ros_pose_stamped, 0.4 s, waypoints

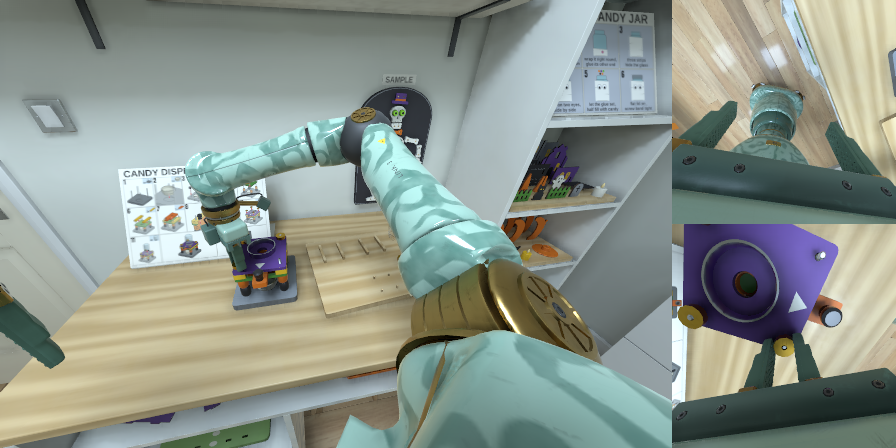R 544 -305 127, 0 0 -100, -96 27 0, 23. L 412 18 285, 0 0 -100, 0 -100 0, 110. Base. Head -60 32. Camera 143 -77 479, 43 -73 -53, -86 -51 0
right_pose: {position: {x: 0.5443, y: -0.3053, z: 0.1270}, orientation: {x: 0.602, y: -0.798, z: -0.001, w: 0.001}}
right_gripper: {position: 0.0233}
left_pose: {position: {x: 0.4117, y: 0.0180, z: 0.2851}, orientation: {x: -1.000, y: 0.000, z: 0.000, w: 0.000}}
left_gripper: {position: 0.1100}
base: {forward: 0.0000, left: 0.0000, turn_left: 0.000}
head: {pan: -1.039, tilt: 0.555}

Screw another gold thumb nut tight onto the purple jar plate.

right_pose: {position: {x: 0.5450, y: -0.3051, z: 0.1266}, orientation: {x: 0.736, y: -0.677, z: -0.001, w: 0.001}}
right_gripper: {position: 0.0346}
left_pose: {position: {x: 0.4119, y: 0.0178, z: 0.2850}, orientation: {x: -1.000, y: 0.000, z: 0.000, w: 0.000}}
base: {forward: 0.0001, left: 0.0001, turn_left: 0.000}
